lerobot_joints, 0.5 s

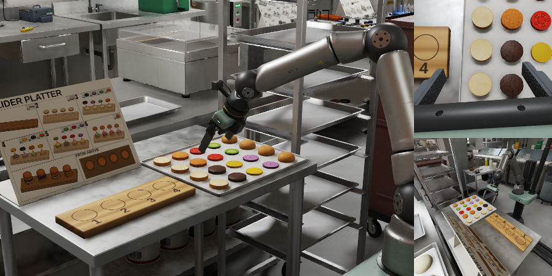R joints 37 28 55 102 130 -36 37, 644 51 137, 54 1 -84, 10 -99 6, 110. Torso joints 459. Camera -555 1243 725, 68 -66 -32, -69 -72 0
{"j1.pos": 36.6, "j2.pos": 27.9, "j3.pos": 55.5, "j4.pos": 102.1, "j5.pos": 130.3, "j6.pos": -36.3, "j7.pos": 36.8, "grip.pos": 100, "t1.pos": 459.0}

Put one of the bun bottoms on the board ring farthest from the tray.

{"j1.pos": 36.6, "j2.pos": 28.3, "j3.pos": 56.0, "j4.pos": 100.5, "j5.pos": 135.0, "j6.pos": -41.3, "j7.pos": 39.0, "grip.pos": 100, "t1.pos": 459.0}
